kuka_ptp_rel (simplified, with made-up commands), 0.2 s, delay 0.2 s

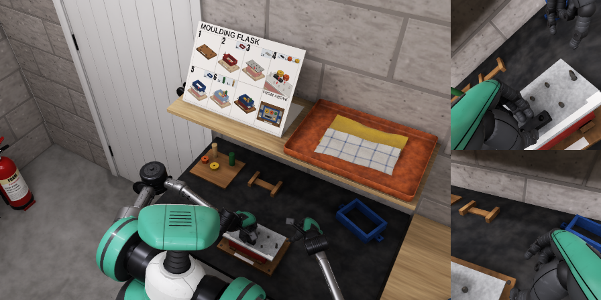R joints 62 79 -45 128 -107 49 -120, 513 -180 884, 3 51 -86, 100 0 3, 32, tips 15 14 124, 15 79 126, 6 44 74, -10 40 66, -21 39 60. L joints 103 25 -85 127 55 -97 94, 422 -36 869, -1 -2 -100, -100 8 1, 18, tips 15 -27 125, 21 -60 125, 4 -60 125, -13 -58 122, -27 -58 109. Torso joints 142. Base. Camera -335 -493 2186, 58 41 -70, 54 -84 -4

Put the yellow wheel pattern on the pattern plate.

R: PTP_REL {A1 -0.08, A2 0.25, A3 0.02, A4 -0.05, A5 0.27, A6 -0.27, A7 -0.21}
R: GRIP(32.4)
L: PTP_REL {A1 0.28, A2 9.87, A3 1.54, A4 0.89, A5 2.86, A6 6.85, A7 -12.30}
L: GRIP(60.8)
L: SET_thumb({thumb_x 0.0, thumb_y 11.2, thumb_z 0.1})
L: SET_index({index_x 0.0, index_y -11.7, index_z 0.1})
L: SET_middle({middle_x -0.1, middle_y -10.6, middle_z 1.0})
L: SET_ring({ring_x 0.0, ring_y -6.3, ring_z 0.1})
L: SET_little({little_x 0.7, little_y -12.7, little_z -0.7})
